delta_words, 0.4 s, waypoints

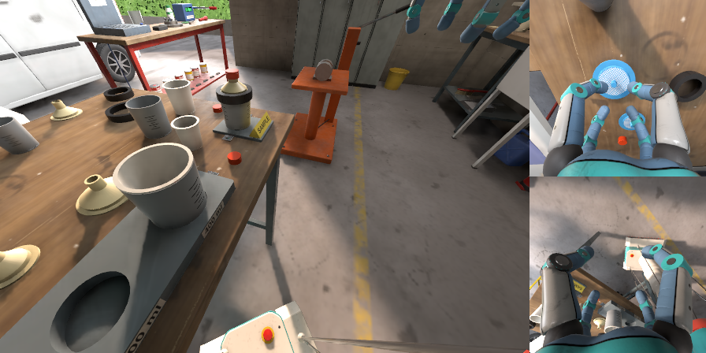R 260 30 311, -1 100 0, -36 0 -93, 86, tips 0 -50 123, 50 0 123, 0 50 123, -50 0 123. L -591 170 200, 1 100 0, 93 -1 36, 40, tips 0 27 123, 27 0 123, 0 -27 123, -27 0 123. Base. Head -21 46. Camera 252, 0 72 69, 100 0 0

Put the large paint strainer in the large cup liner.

R right 0 open 1t500500500i501500500m500501500r499500500 L left 6 down 12 tipaway 0 open 1t500500500i500500500m500500500r500500501 B500500500
